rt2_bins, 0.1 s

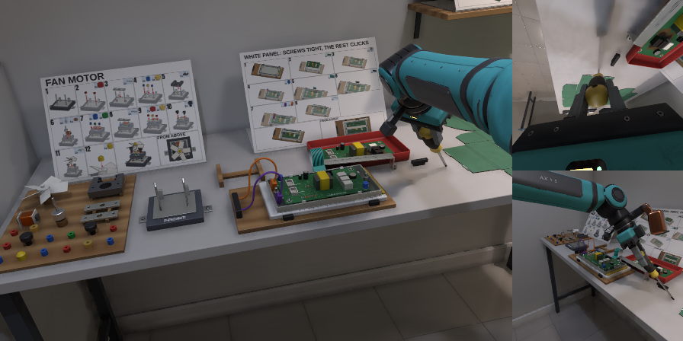R 679 -55 129, 39 -42 -82, 73 68 0, 32. Camera -210 266 566, 86 9 -50, 5 -100 -8

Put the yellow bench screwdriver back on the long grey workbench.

0 124 133 118 128 128 128 255
